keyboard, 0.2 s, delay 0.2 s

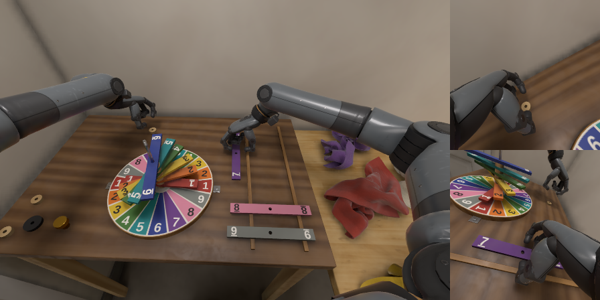R 46 505 477, -3 96 -28, -97 4 24, 23, tips 17 19 108, 26 74 109, 6 44 75, -13 41 67. L -281 460 579, 29 95 -8, -13 -5 -99, 24, tips 17 -18 108, 26 -74 109, 6 -44 75, -13 -40 66. Base. Camera 524, 0 72 69, 100 0 0

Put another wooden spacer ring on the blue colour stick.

R> x1 L> a1 f10 w1 q1 x1
